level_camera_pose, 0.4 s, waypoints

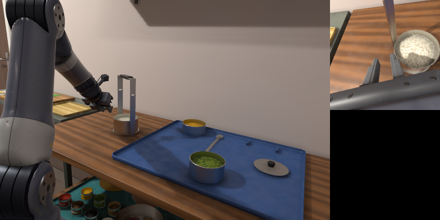R -250 291 980, 18 67 72, 97 -1 -23, 26. Base. Camera 401, 1 28 96, 100 -5 0
R437573495518567572597499477026 B500500500

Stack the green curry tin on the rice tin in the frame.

R437572487526567570594500466027
